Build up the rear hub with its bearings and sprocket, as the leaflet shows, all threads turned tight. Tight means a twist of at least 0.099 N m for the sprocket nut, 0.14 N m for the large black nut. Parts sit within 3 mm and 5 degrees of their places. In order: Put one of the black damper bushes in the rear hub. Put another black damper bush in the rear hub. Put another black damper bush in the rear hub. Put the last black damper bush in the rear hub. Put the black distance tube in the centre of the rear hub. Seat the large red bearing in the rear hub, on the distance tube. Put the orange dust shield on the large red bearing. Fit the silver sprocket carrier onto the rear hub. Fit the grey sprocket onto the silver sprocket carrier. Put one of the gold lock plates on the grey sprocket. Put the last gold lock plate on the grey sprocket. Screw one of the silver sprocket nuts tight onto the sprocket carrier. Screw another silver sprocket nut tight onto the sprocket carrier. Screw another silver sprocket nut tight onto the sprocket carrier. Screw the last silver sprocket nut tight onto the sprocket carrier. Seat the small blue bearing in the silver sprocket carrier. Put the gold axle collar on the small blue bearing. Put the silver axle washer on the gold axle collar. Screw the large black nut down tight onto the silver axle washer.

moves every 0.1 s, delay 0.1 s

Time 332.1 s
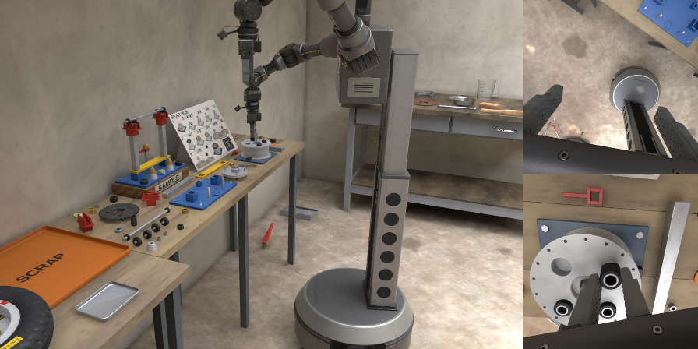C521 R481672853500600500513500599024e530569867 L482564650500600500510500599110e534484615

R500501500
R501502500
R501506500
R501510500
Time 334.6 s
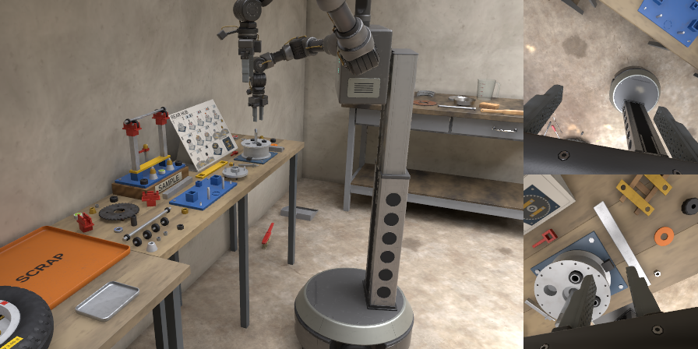C521 R489654874499600500570500571037e543561878 L482564650500600500510500599110e534485615

R514478540500535500500
R511482531501528500500
R507489519501517500500
R503495509500508500500
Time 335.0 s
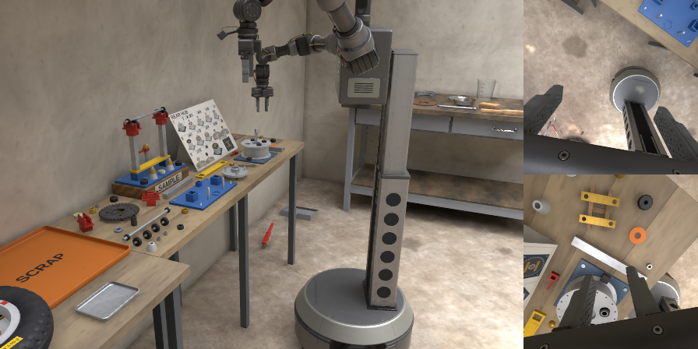C521 R494646888500600500594500534037e551557883 L482564650500600500510500599110e534485615

R500499502500502500500
R499500500
hold
hold
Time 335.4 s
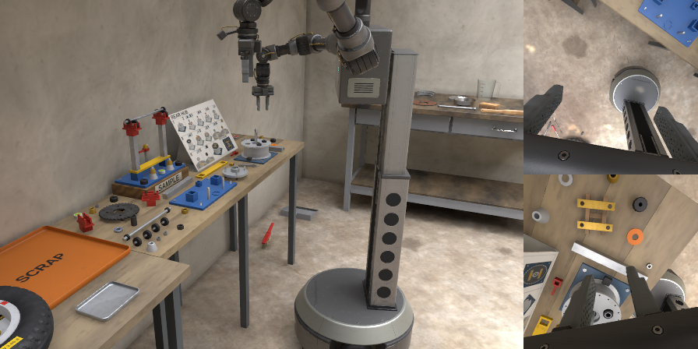C521 R494645890500600500595500530037e551557883 L482564650500600500510500599110e534485615

B500500503
B500500508
B500500515
B500500521
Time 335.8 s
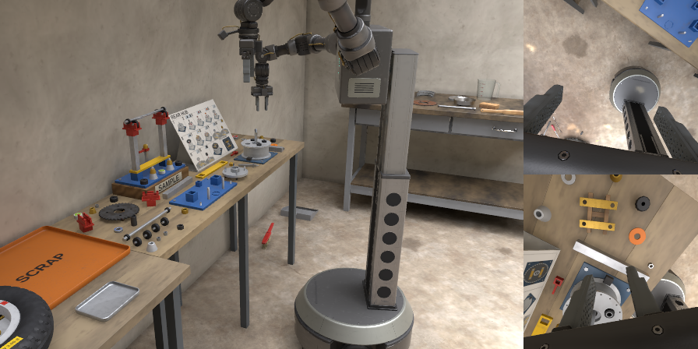C521 R492645889500600500595500532037e550557883 L483564649500600500509500600110e535485615

B500500527
R500499498 L501500498 B500500532
B500500538
R499500499 B500500544
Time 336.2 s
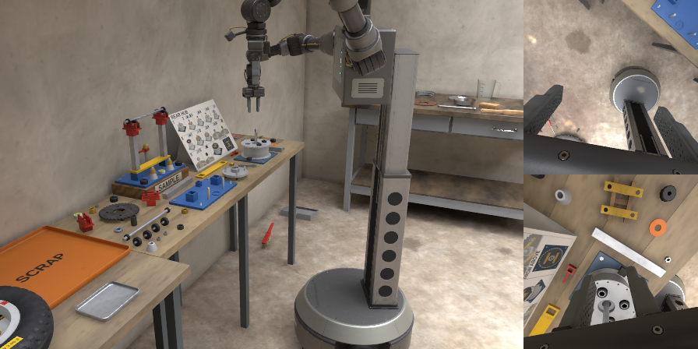C521 R480645879500600500592500539037e539557879 L490564639500600500501500600110e544485610

B500500549
B500500554
B500500558
B500500563
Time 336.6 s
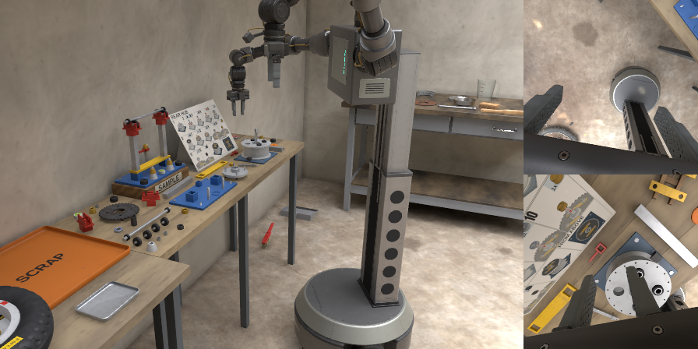C521 R459645859500600500585500552037e519557868 L505564624500600500486500599110e561485603

R500499499 L501500499 B500500567
B500500571
B500500574
L501500499 B500500578
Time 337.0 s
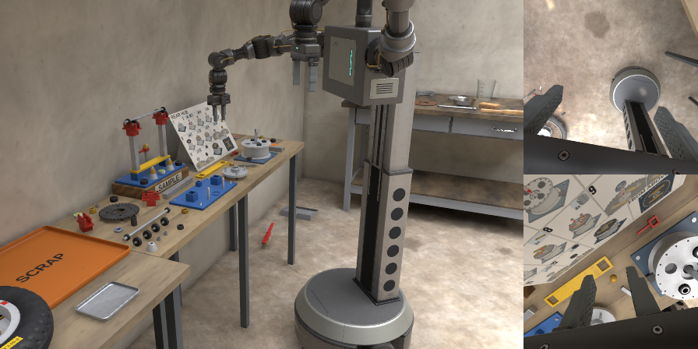C521 R437645828500600500573500568037e495557849 L528564606500600500467500594110e587485597

B500500581
B500500583
B500500585
B500500587
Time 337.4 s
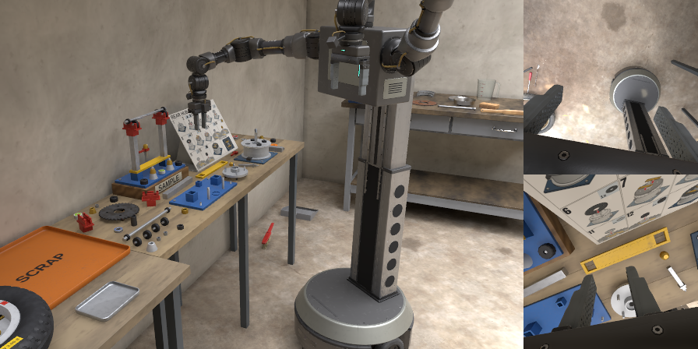C521 R419645786500600500555500583037e470557821 L560564592500600500445500584110e618485597

B500500587
B500500589
B500500589
R501500500 B500500591
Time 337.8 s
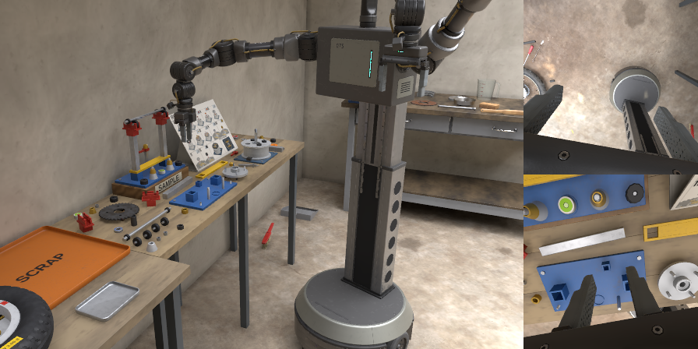C521 R411645738500600500532500595037e452557785 L597564586500600500426500567110e652485605

B500500591
B500500589
B500500586
B500500586
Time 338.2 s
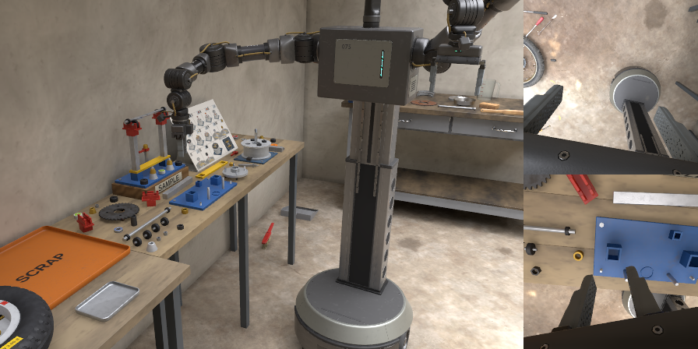C521 R417645688500600500507500600037e444557744 L635564589500600500411500546110e683485622

B500500584
B500500581
B500500578
B500500577
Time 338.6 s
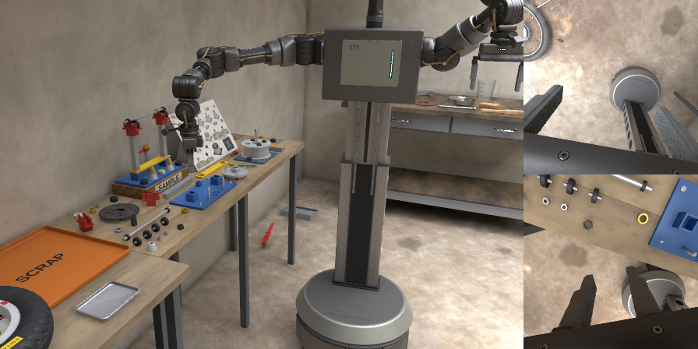C521 R432645645500600500483500599037e445557705 L668564601500600500403500524110e707485644

B500500573
B500500568
R499500501 B500500564
B500500559
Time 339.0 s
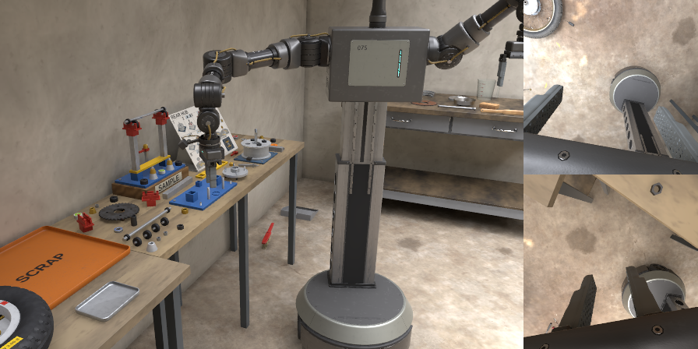C521 R454645611500600500463500593037e455557672 L694564617500600500400500503110e724485669

B500500555
L499500500 B500500549
R499500501 B500500545
B500500539
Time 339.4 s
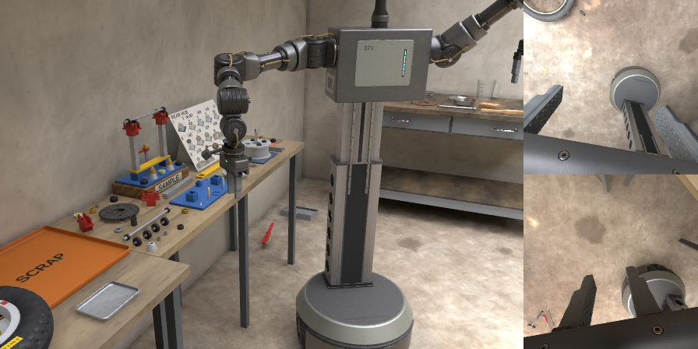C521 R474645590500600500449500586037e466557649 L710564632500600500401500487110e732485689

B500500533
L499499500 B500500527
R499500500 B500500521
B500500516
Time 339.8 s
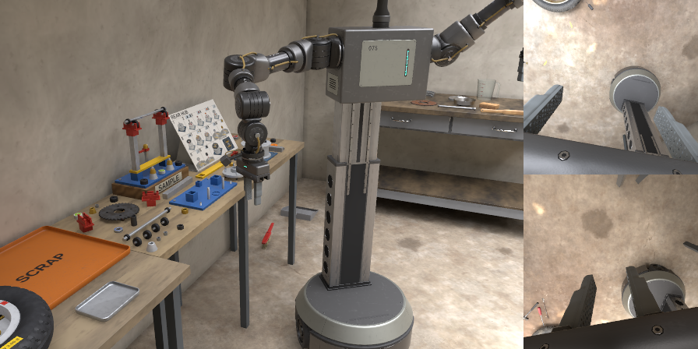C521 R488645579500600500441500581037e475557636 L719564643500600500402500478110e736485702

R498500501 L499500499 B500500510
hold
B496500497
B490500492
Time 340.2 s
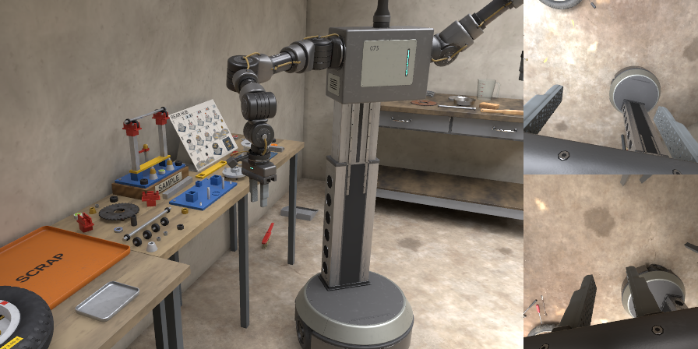C521 R491645576500600500439500579037e478557632 L721564645500600500403500476110e736485706

B482500486
B475500481
B468500476
L498498504 B462501472
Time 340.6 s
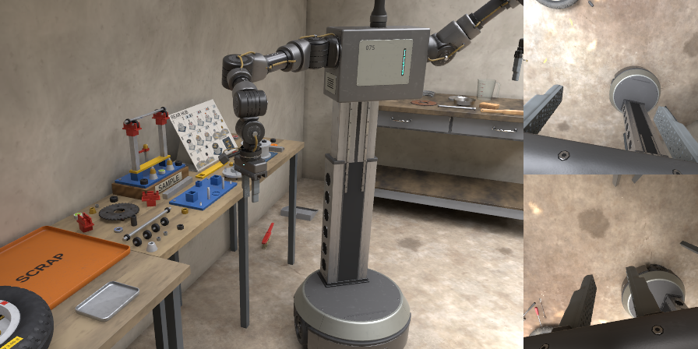C521 R483645589500600500443500582037e473557643 L716565648500600500402500480110e734485708

R499499502 L499499501 B456501467
Re499496501 B450502463
B445502460
B440502456
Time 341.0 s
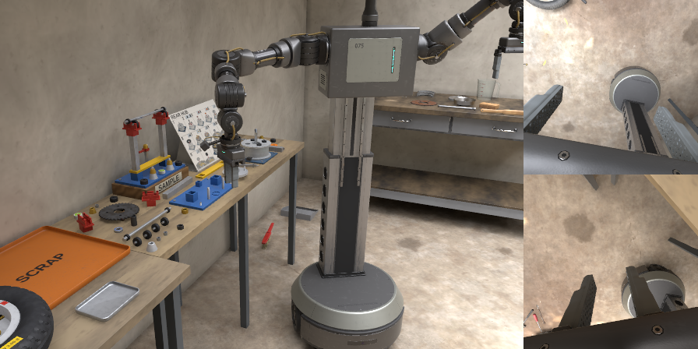C521 R465646620500600500451500587037e462557672 L703565655500600500401500490110e728485713

B436502455
B432503451
B429503449
R500500501 L500500500 B426504447
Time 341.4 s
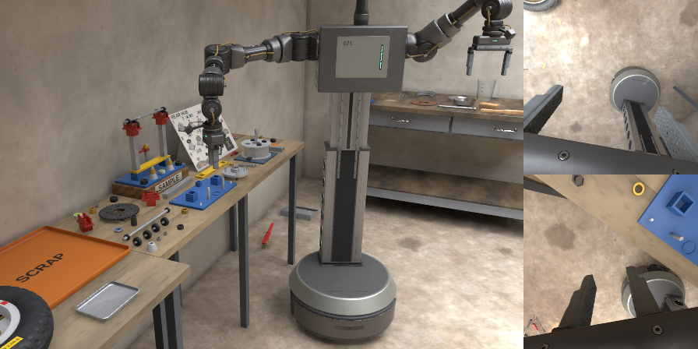C521 R447645667500600500463500593037e451556717 L687564670500600500400500503110e719485723

B426504447
B425504446
B424504448
B424504447
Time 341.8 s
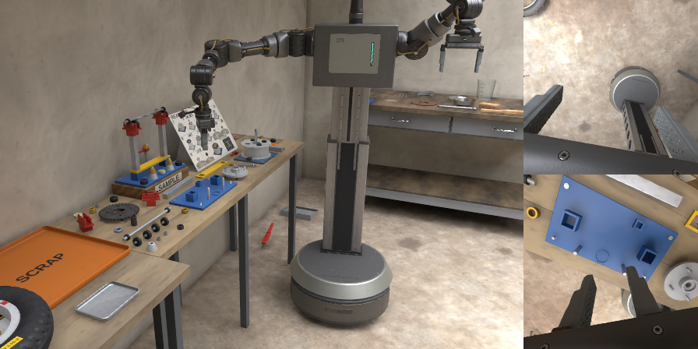C521 R433645723500600500478500598037e445556772 L670564689500600500402500519110e711485735

B426504447
B429504450
B431503452
B434503454
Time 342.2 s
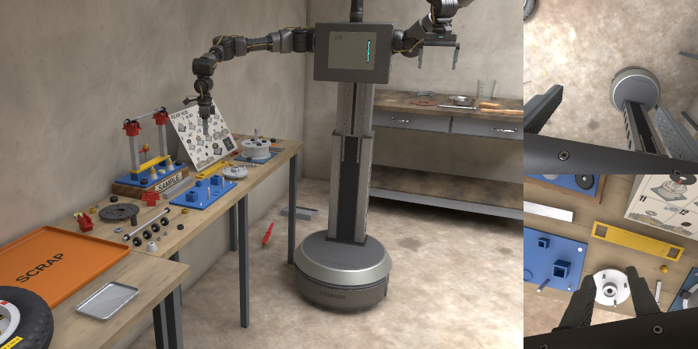C521 R429645781500600499494501600037e448556828 L658564710500600500406500534110e705485749

B437503455
R501499499 B442503458
L501501499 B447502463
B453502468
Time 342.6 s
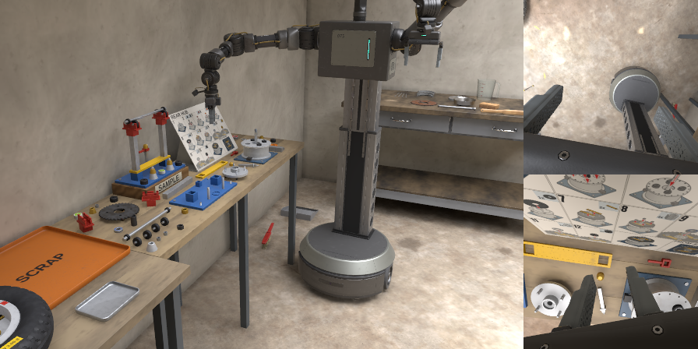C521 R432645828500600499507501600037e458556874 L650564728500600500411500546110e702485762

B458502471
B464501475
R500500498 B471501481
B478501485
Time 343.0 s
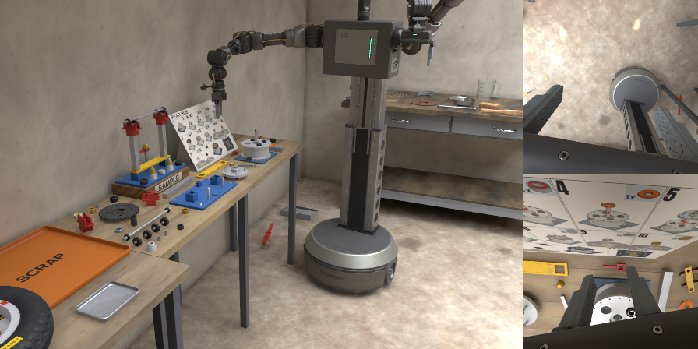C521 R438645858500600499515501599037e468556904 L647564741500600500415500553110e701485770

L501501498 B485501489
R499501497 B493501495
hold
hold
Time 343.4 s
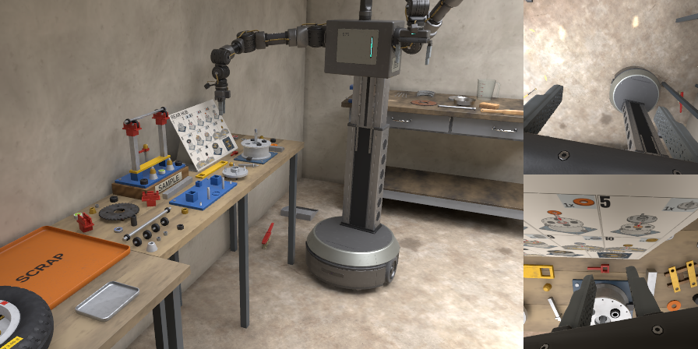C521 R440645866500600499517501599037e472556914 L647564745500600500416500555110e702485774

hold
hold
hold
hold
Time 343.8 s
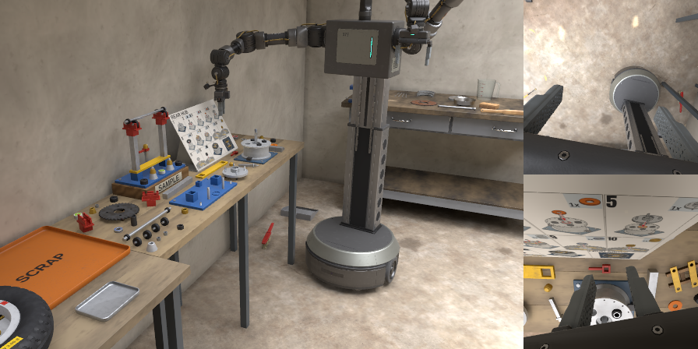C521 R440645866500600500517500599037e472556913 L646565744500600500417500555110e702485774

hold
hold
hold
hold
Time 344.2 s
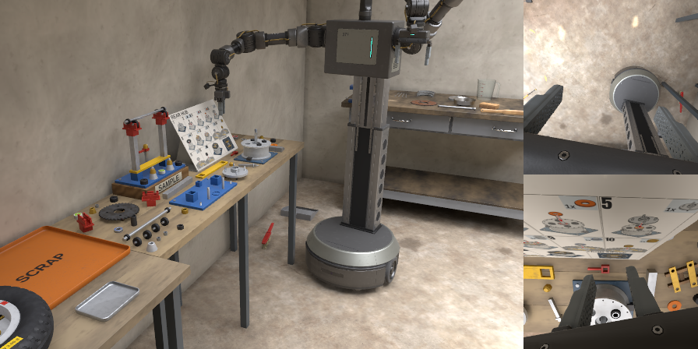C521 R440645866500600500517500598037e472556914 L646564744500600500417500555110e701485774

R501500503 B500500500
R504503512
R508507524500499500500
R512512538
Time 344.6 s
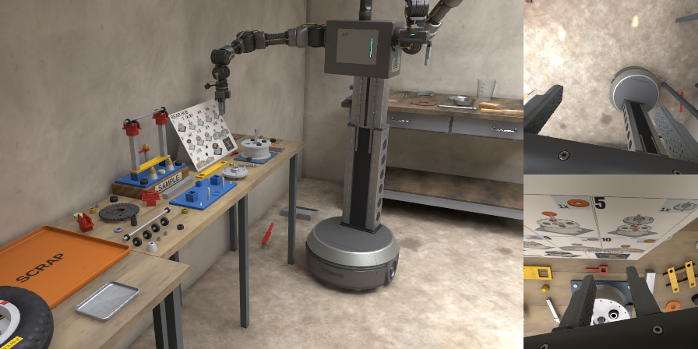C521 R441646869500600500517500599037e472556915 L646564744500600500417500555110e701485774

R514514547500499500500
R514516553500500500500
R512516553500502500500
R507517554500505499500
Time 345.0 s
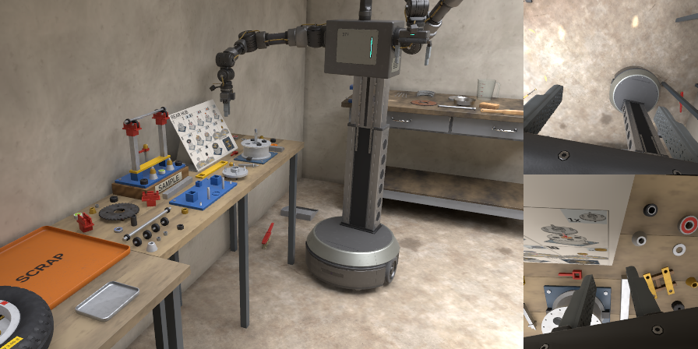C521 R446651887499600500516500599037e474557932 L646564744500600500417500555110e701485774

R501517552500508499500
R486518544500509500500
R474522535500509500500
R471533522500506500500
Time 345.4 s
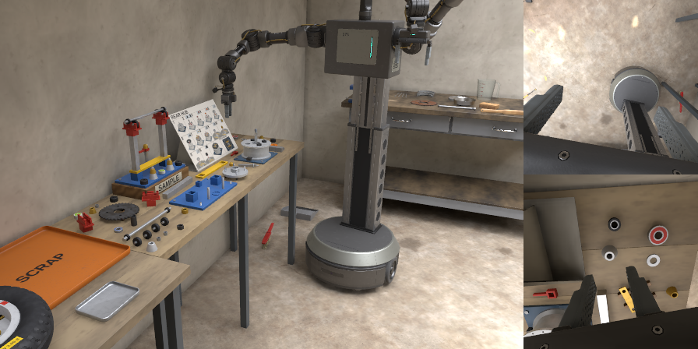C521 R444658906500600500526500596037e478557945 L647564744500600500417500555110e701485774

R478545512500504500500e494520475
R488553505
R494553502
R499544500
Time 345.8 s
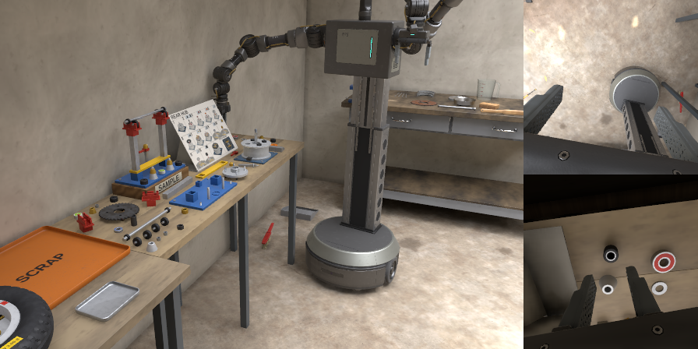C521 R437676911501600500531500595037e477564937 L646564744500600500417500555110e701485774

R500532500
R501517500
hold
hold
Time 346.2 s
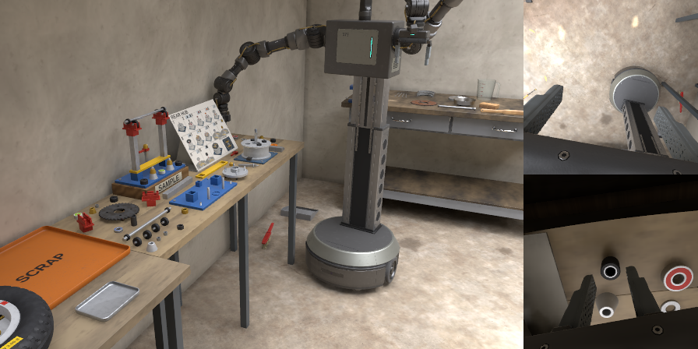C521 R437687911500600500531500595037e477573930 L646564744500600500417500555110e701485774

hold
hold
R499505500
R499511500
R500514500
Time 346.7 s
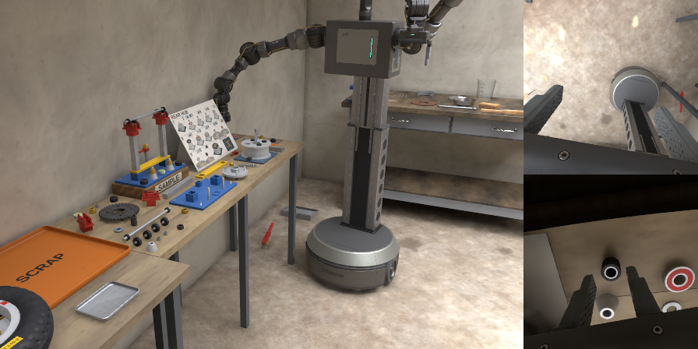C521 R437688911500600500531500595037e477574930 L646564744500600500417500555110e701485774

R500513500
R500508500
hold
hold
